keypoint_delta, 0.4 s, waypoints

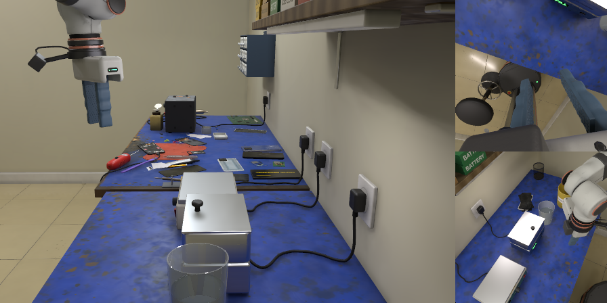R -258 151 807, 5 100 0, 65 -3 -76, 42. Camera 446, 0 26 97, 100 -1 0

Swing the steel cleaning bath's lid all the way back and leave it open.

R614557458574495519526491485
